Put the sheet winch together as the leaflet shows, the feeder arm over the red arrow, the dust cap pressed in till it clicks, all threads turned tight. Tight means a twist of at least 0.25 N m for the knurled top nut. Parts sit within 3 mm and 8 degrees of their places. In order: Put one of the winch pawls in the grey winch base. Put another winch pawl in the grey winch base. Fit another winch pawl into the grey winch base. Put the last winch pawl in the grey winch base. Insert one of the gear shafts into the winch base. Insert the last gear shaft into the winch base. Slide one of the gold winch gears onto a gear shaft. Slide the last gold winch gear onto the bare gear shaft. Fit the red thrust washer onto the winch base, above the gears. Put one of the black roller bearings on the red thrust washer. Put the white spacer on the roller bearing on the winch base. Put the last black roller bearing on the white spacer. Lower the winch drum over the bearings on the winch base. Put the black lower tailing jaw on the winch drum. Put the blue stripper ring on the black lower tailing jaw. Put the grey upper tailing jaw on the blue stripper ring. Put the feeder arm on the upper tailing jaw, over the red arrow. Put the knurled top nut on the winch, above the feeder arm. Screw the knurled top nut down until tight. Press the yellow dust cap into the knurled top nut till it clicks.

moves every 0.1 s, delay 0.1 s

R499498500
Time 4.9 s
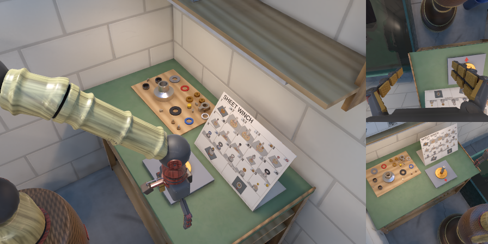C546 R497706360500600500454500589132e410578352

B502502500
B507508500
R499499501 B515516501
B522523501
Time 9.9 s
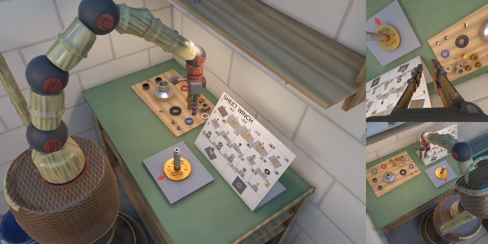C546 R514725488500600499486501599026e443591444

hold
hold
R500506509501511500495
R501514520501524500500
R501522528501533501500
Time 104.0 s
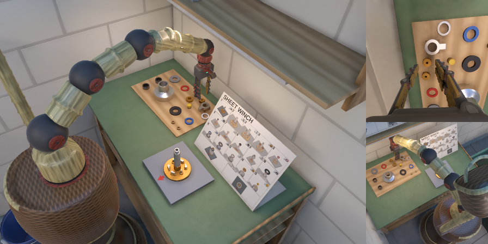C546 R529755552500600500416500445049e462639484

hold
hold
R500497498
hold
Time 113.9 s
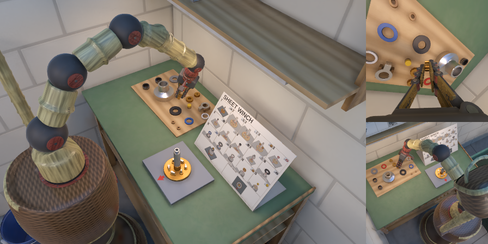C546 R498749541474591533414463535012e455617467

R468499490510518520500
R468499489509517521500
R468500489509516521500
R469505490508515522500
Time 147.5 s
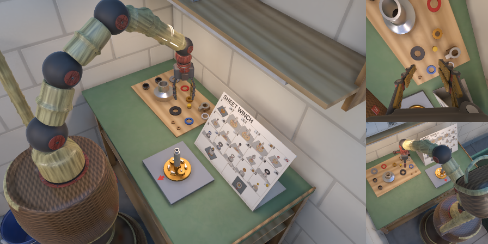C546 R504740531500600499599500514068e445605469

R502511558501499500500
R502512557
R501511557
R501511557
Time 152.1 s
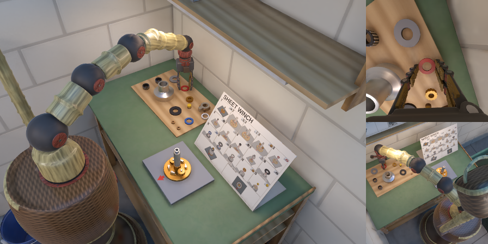C546 R506766580500600500599500516048e451653500

R499487497
R499475492
R499468476
R496472456
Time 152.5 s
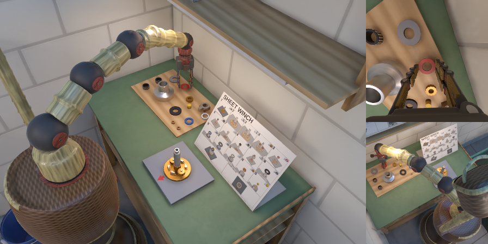C546 R506760578500600500599500516048e450648499

R495477445500500500500
R496480443
R496483443
R496483443
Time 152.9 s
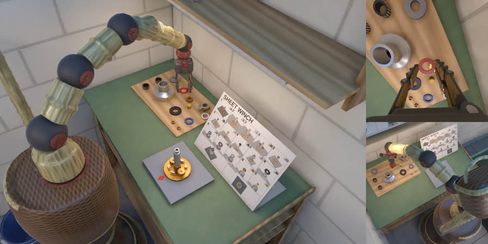C546 R504752555501600501599499516048e449626487

R496483443
R496482442
R496483442
R496483442
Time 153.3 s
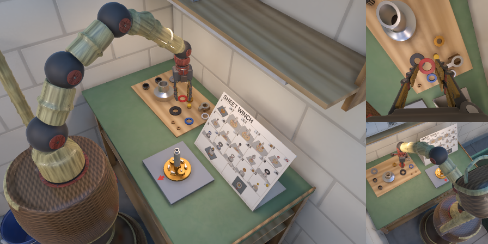C546 R502744529501600501599499516048e445607469

R496483442
R496482443
R496483443
R497483443
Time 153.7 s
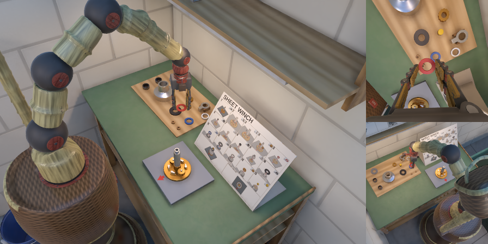C546 R500738508500600501599499516048e443598458

R497483442
R497483442
R496483442
R496483442
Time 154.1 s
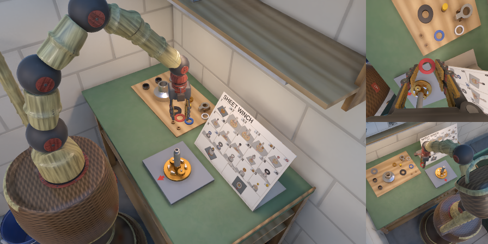C546 R499732484500600501599500516048e437589443

R497483443
R497483443498500500500
R497482442
R497483442
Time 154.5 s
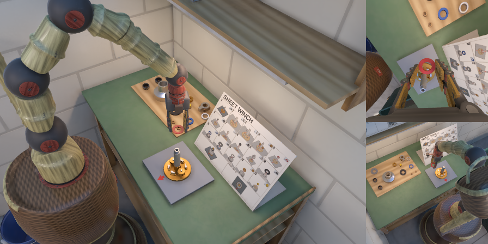C546 R497725457500600501599500516048e428581427

R498488444e492491479
R498496450
R499508468
R500517487
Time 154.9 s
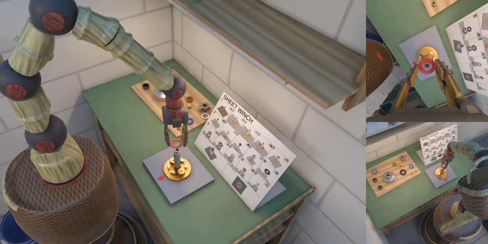C546 R495723437500600501599500516048e425578419

R500513498
hold
R499498500
hold
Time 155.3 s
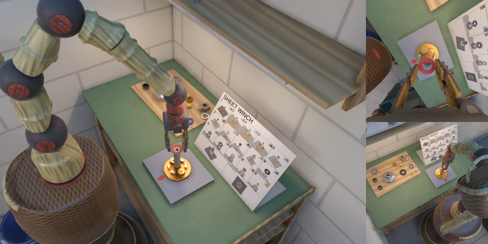C546 R496727437500600499599500516048e428579420

hold
hold
R501499500
R501500500
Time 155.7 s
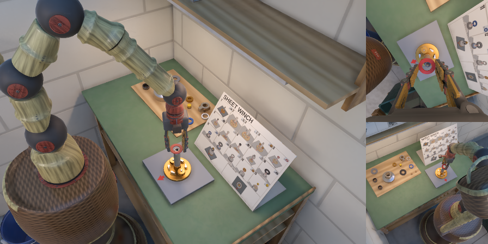C546 R496727437500600500599500516048e428579420

R500499500
hold
hold
hold
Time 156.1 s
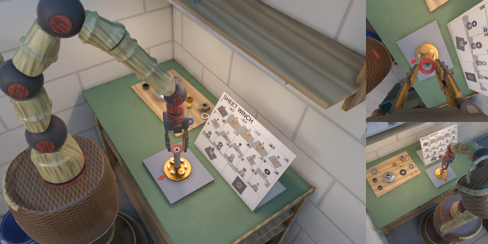C546 R496727437500600500599500516048e428580420

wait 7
R498499499
hold
hold
hold
R500506500
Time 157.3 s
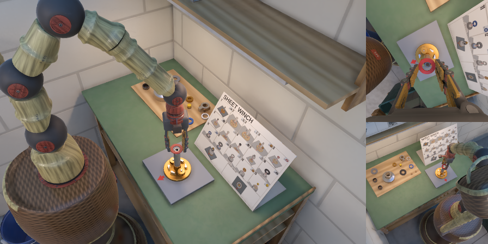C546 R496727437500600500599500516048e428579420

R500514501
R500514501
R500507500
R499503499
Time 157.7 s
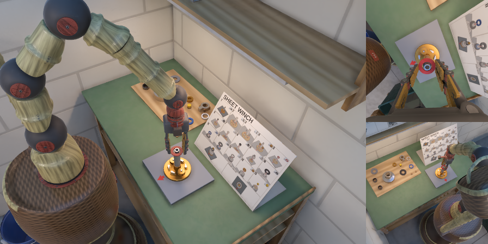C546 R496732438500600499599500516048e432582421

R498503499
R499505499
R500509500
R499521500
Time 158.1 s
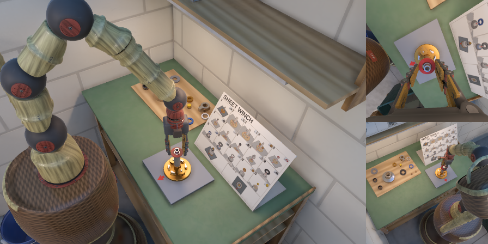C546 R496735438500600500599500516048e434583422

R499533499
R499539499
R500536499
R499525499
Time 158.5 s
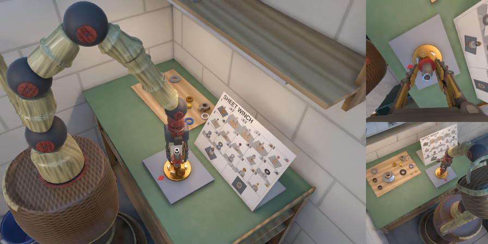C546 R496749438499600499599501516048e445591425

R499514499
R498505499
hold
hold
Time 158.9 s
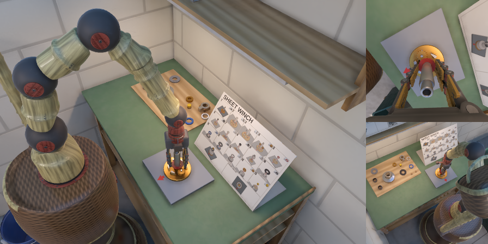C546 R496754438500600500599500516048e447593425

R500499500
hold
hold
hold
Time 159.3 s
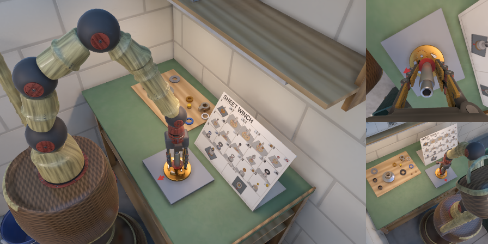C546 R496754438500600500599500516048e447593425

hold
hold
hold
hold
R499499499500500500510
R499499499500500500509
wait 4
R499498500
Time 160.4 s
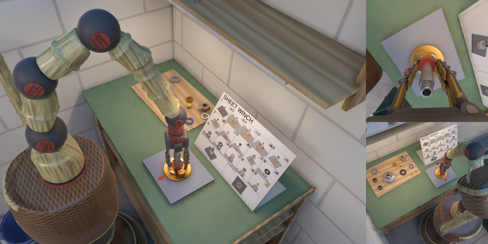C546 R496754438500600500599500516058e447593425

hold
hold
hold
R499488500
R497478505
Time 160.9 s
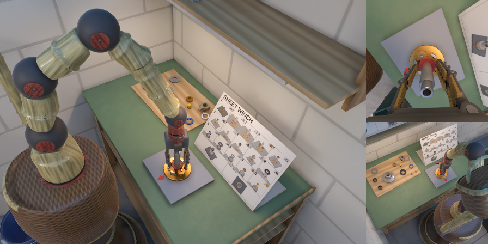C546 R496753438500600499599500516057e446592425

R492477522
R485484540
R483491551
R482494554
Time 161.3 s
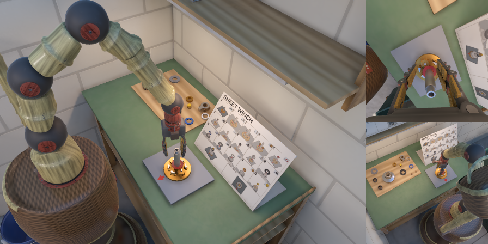C546 R491746452500600499599500516057e439588431

R482496554
R481496554
R481496554
R481496554
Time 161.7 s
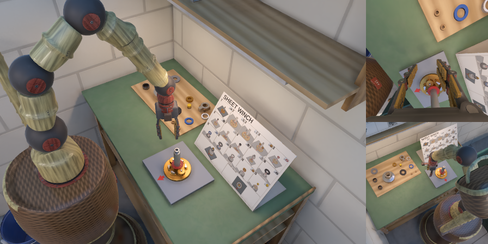C546 R485745472501600498599500516057e436589439

R482497554
R482497553
R482496553
R482496553502500501500
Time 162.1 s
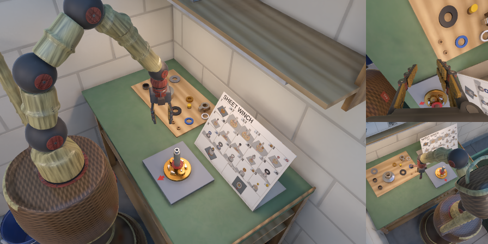C546 R476744498501600498599500516057e431591453

R482496553
R482496554
R482496554
R482496553
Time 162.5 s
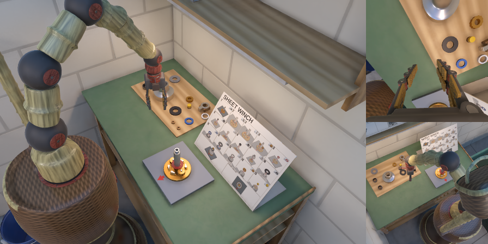C546 R469743521500600499599500516057e428595464

R482496553
R482496553
R482496553
R482496553
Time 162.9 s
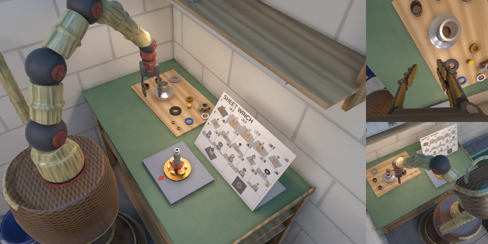C546 R461742544500600499599500516057e425601476

R482496552
R482496552
R482497552
R482501551
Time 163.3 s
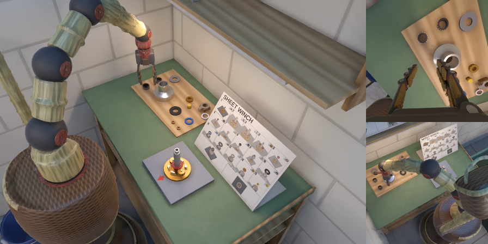C546 R454741566500600499599500516057e421609488

R485515543
R489530532
R494534516
R498527505
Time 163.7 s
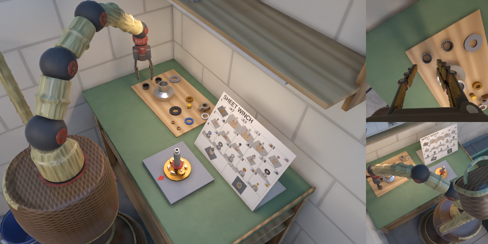C546 R449752581500600498599500516057e420622499

R500513499
R499503497
hold
hold
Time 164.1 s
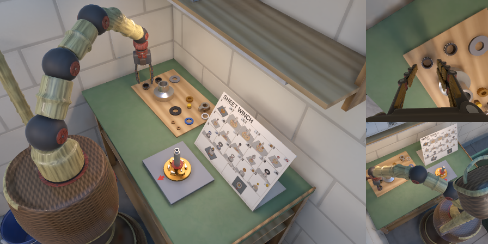C546 R449755581500600500599500516057e421624500

R500499499
hold
R501498498
R501498498
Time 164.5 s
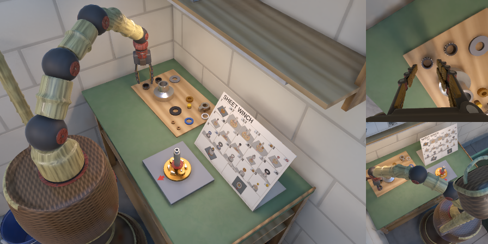C546 R449756581500600500599500516057e421624500

hold
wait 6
R499497498
hold
hold
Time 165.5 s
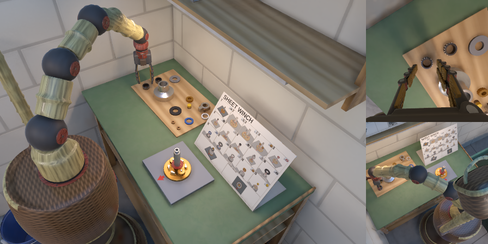C546 R449756581500600500599500516057e421624500

hold
R499509499
R499518499
R498521499
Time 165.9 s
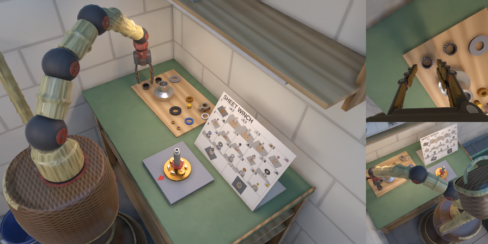C546 R449757581500600500599500516057e421625500

R499514500
R499507499
hold
hold
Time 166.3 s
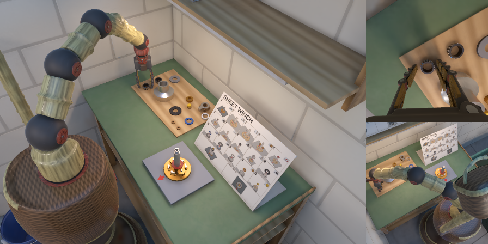C546 R449764581500600499599500516058e421630502

R500498498501500500473
hold
R500498499500500500500
hold
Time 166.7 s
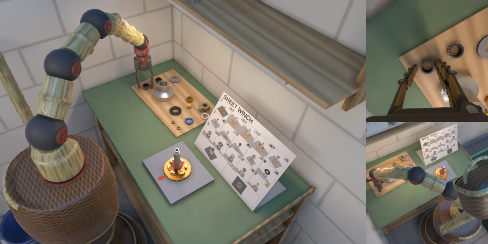C546 R449764581500600500599500516058e422630502

hold
R499498498
hold
hold
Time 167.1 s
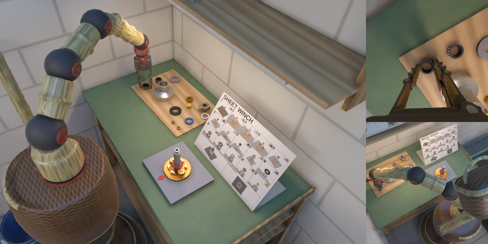C546 R449764581500600500599500516040e422630502

hold
hold
hold
hold
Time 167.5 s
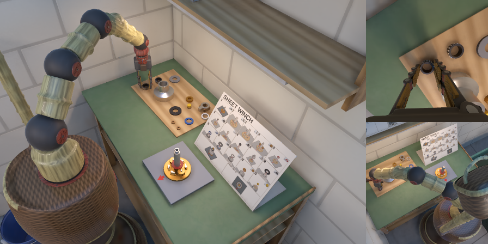C546 R449764581500600500599500516039e421630502

R500486498
R501475493
R507469478
R512474460
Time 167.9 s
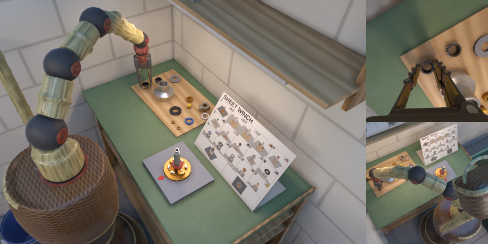C546 R449760581500600500599500516039e421626500

R516478450
R517482447
R517484446
R517485446
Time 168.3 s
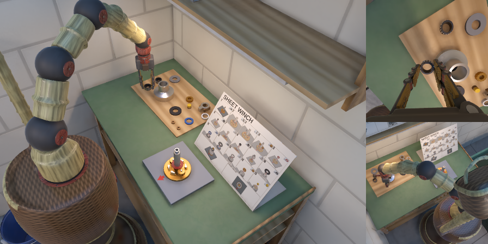C546 R455751562500600501599500516039e423612488

R517485446
R518484447
R517484446
R517484446
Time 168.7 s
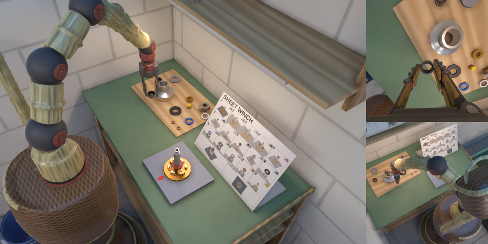C546 R463744537500600501599500516039e426598470

R517484446
R518484446
R518484446
R518485446
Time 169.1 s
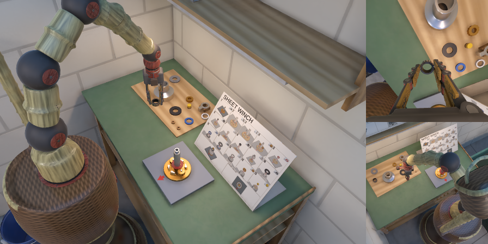C546 R471738514500600501599500516039e427590456

R517484446
R517484446
R517484446
R518484446
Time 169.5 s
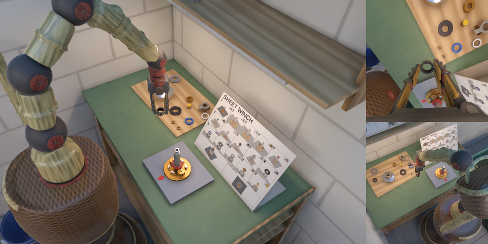C546 R478732492499600501599500516039e426584442

R518484446
R518484446
R517484446
R518484446
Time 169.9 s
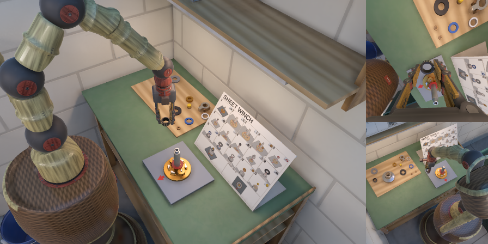C546 R485726470499600501599500516039e423580430

R518484446
R518485446
R517491448
R515498454
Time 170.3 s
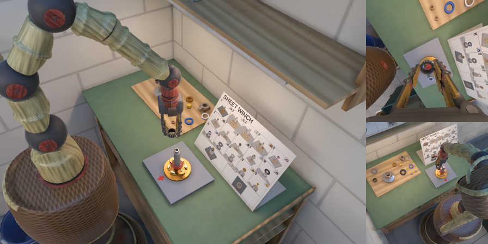C546 R492720448499600501599500516039e422577421

R510509471
R504516488
R501513498
hold
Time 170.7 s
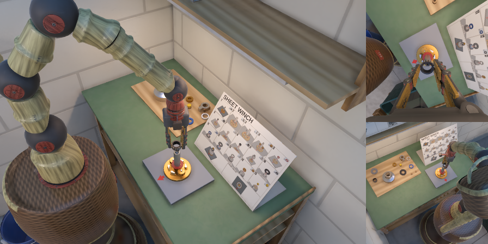C546 R496725438499600500599501516039e426579420

hold
hold
hold
hold
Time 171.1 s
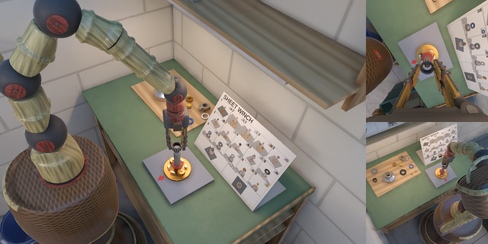C546 R496725438500600500599500516039e426579420

hold
R499500500
hold
R499499500
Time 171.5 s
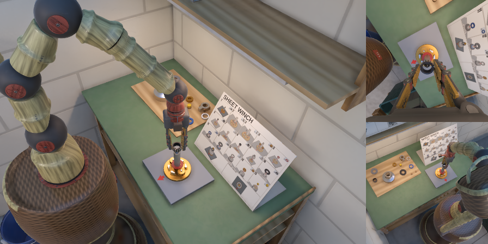C546 R496725438499600500599501516039e427579420

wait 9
R499498499
hold
hold
hold
R499506499
R499513499499500499500
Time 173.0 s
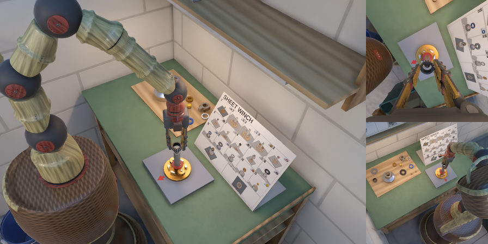C546 R496725438500600500599500516039e427580420

R499514499
R500510500
R499510500
R499513499
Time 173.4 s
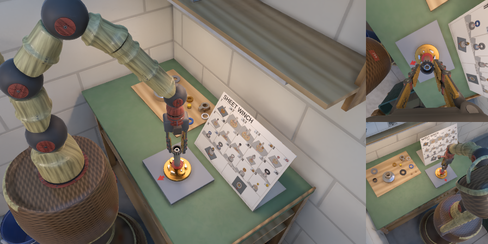C546 R496731438500600499599500516039e431582421

R499523499
R500533499
R500536500
R499532500
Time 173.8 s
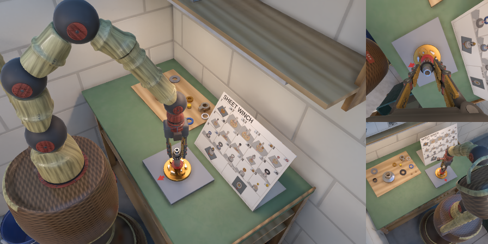C546 R496741438500600499599500516039e437586423

R499521499
R499511499
R499503499
hold
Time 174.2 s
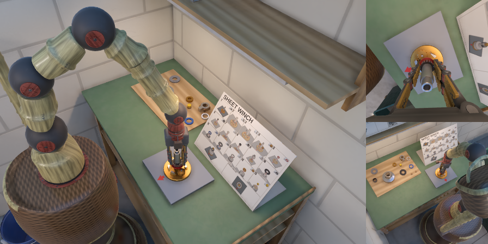C546 R496751438500600499599500516039e444592425

hold
R499500500500500500510
R499500500500500500508
hold
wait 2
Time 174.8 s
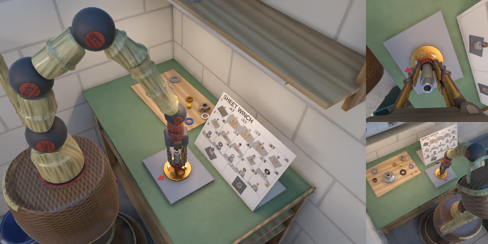C546 R496752438500600499599500516040e444592425

hold
R499498499
hold
hold
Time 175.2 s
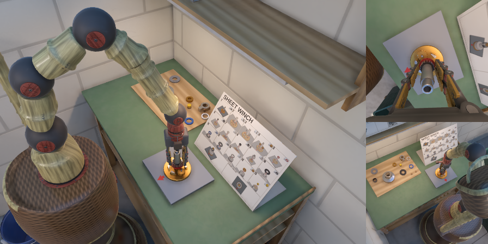C546 R496752438500600499599500516047e444592425

hold
R500487500
R500476503500500500510
R500469516
